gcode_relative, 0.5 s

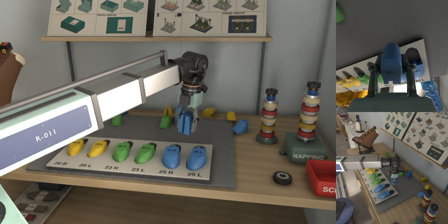R 744 30 94, -6 9 -99, 24 -97 -10, 44. Base. Camera 38 -641 532, 63 68 -37, 73 -68 -2

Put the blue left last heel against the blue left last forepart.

G91 G1 X-7.1 Y-50.3 Z-13.3 A1.7 B-0.9 C14.6 S33.0
